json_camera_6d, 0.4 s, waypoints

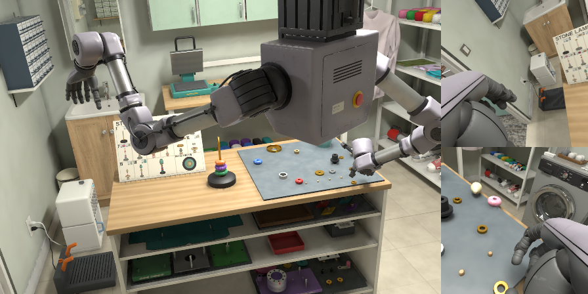R 581 119 1704, -18 75 63, 81 -25 53, 16, tips 16 25 108, 23 69 109, 5 44 75, -11 40 67, -27 38 60. L -425 -147 1311, 8 91 41, 64 27 -72, 96, tips 15 12 123, 26 -105 124, 5 -106 125, -16 -106 122, -40 -102 103. Base. Camera 901, -8 -91 -41
{"right": {"position": [0.581, 0.119, 1.704], "rotation": [-0.564, -0.608, 0.559, 0.806, -0.255, 0.535], "gripper": 0.016, "thumb": [0.016, 0.025, 0.108], "index": [0.023, 0.069, 0.109], "middle": [0.005, 0.044, 0.075], "ring": [-0.011, 0.040, 0.067], "little": [-0.027, 0.038, 0.060]}, "left": {"position": [-0.425, -0.147, 1.311], "rotation": [0.765, -0.315, 0.561, 0.639, 0.268, -0.721], "gripper": 0.096, "thumb": [0.015, 0.012, 0.123], "index": [0.026, -0.105, 0.124], "middle": [0.005, -0.106, 0.125], "ring": [-0.016, -0.106, 0.122], "little": [-0.040, -0.102, 0.103]}, "base": [0.000, 0.000, 0.000]}

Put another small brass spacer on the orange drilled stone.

{"right": {"position": [0.592, 0.120, 1.701], "rotation": [-0.534, -0.615, 0.579, 0.829, -0.249, 0.500], "gripper": 0.017, "thumb": [0.015, 0.025, 0.108], "index": [0.023, 0.069, 0.109], "middle": [0.005, 0.044, 0.075], "ring": [-0.011, 0.041, 0.066], "little": [-0.027, 0.038, 0.060]}, "left": {"position": [-0.425, -0.146, 1.311], "rotation": [0.765, -0.315, 0.562, 0.640, 0.268, -0.720], "gripper": 0.096, "thumb": [0.015, 0.012, 0.123], "index": [0.026, -0.105, 0.124], "middle": [0.005, -0.106, 0.125], "ring": [-0.016, -0.106, 0.122], "little": [-0.040, -0.102, 0.103]}, "base": [0.000, 0.000, 0.000]}
